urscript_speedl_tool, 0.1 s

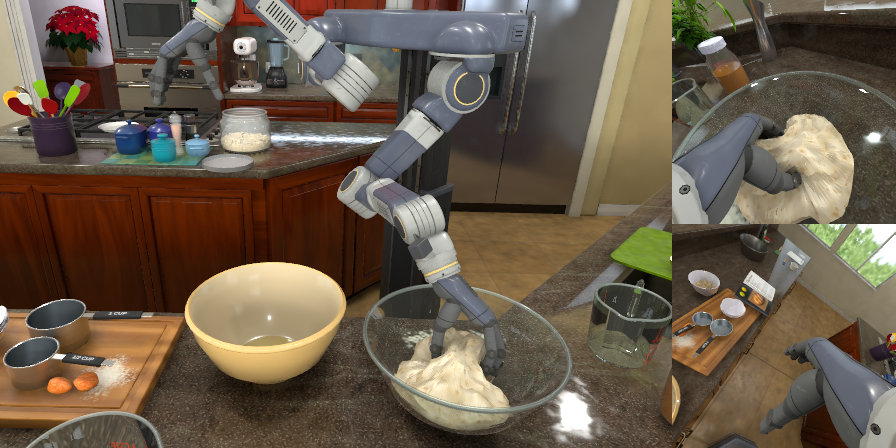R -279 150 931, 10 99 -10, -100 10 0, 96, tips 15 -12 123, 21 106 124, 4 106 125, -13 107 122, -28 104 102. L 202 497 596, -19 92 -33, -92 -5 38, 54, tips 16 -14 126, 20 -82 126, 5 -85 125, -12 -101 122, -29 -105 101. Camera 1479, 1 40 92, 100 -2 0

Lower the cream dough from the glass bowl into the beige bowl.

speedl(in_tool([0.000, 0.000, 0.000, 0.00, 0.00, 0.00]), a=5) # right
rq_move(0) # right
set_thumb([0.000, 0.000, 0.000]) # right
set_index([0.000, 0.000, 0.000]) # right
set_middle([0.000, 0.000, 0.000]) # right
set_ring([0.000, 0.000, 0.000]) # right
set_little([0.000, 0.000, 0.000]) # right
speedl(in_tool([0.002, 0.004, -0.004, 0.00, 0.00, 0.00]), a=5) # left
rq_move(248) # left
set_thumb([0.005, -0.031, -0.017]) # left
set_index([-0.002, 0.034, -0.010]) # left
set_middle([0.000, 0.034, -0.003]) # left
set_ring([0.000, 0.000, 0.000]) # left
set_little([0.000, 0.000, 0.000]) # left
